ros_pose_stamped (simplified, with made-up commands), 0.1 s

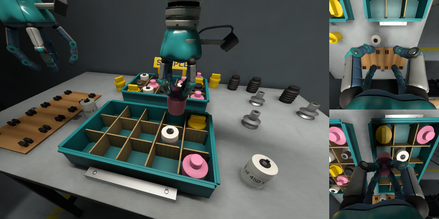R 424 57 144, -1 0 -100, -72 70 0, 18, tips 0 -15 122, 16 0 122, 0 17 122, -16 0 122. L 391 362 198, 1 0 -100, -69 -72 -1, 56, tips 0 35 123, 35 0 123, 0 -35 123, -34 0 123. Base. Head 14 37. Camera 161 22 283, 78 20 -60, 25 -97 0
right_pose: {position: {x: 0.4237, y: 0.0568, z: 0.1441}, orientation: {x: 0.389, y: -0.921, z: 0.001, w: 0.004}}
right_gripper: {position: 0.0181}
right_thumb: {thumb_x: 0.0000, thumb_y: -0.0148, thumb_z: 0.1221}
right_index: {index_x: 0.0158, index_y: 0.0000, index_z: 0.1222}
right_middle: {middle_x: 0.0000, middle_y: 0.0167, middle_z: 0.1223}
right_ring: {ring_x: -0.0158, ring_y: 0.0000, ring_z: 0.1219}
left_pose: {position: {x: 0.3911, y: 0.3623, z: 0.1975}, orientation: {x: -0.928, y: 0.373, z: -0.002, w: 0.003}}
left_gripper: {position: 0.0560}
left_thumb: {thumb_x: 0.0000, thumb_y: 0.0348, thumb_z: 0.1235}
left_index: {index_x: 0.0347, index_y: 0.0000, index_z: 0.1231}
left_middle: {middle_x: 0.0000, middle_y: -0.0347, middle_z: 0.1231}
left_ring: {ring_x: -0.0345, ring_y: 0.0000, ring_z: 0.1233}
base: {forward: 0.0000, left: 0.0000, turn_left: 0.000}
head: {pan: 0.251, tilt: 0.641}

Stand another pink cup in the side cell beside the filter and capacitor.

right_pose: {position: {x: 0.4240, y: 0.0602, z: 0.1402}, orientation: {x: 0.389, y: -0.921, z: 0.000, w: 0.002}}
right_gripper: {position: 0.0036}
right_thumb: {thumb_x: 0.0000, thumb_y: -0.0029, thumb_z: 0.1161}
right_index: {index_x: -0.0027, index_y: 0.0000, index_z: 0.1124}
right_middle: {middle_x: 0.0000, middle_y: -0.0018, middle_z: 0.1126}
right_ring: {ring_x: 0.0019, ring_y: 0.0000, ring_z: 0.1123}
left_pose: {position: {x: 0.3910, y: 0.3621, z: 0.1977}, orientation: {x: -0.928, y: 0.373, z: -0.002, w: 0.003}}
left_gripper: {position: 0.0558}
left_thumb: {thumb_x: 0.0000, thumb_y: 0.0342, thumb_z: 0.1229}
left_index: {index_x: 0.0349, index_y: 0.0000, index_z: 0.1226}
left_middle: {middle_x: 0.0000, middle_y: -0.0348, middle_z: 0.1230}
left_ring: {ring_x: -0.0347, ring_y: 0.0000, ring_z: 0.1228}
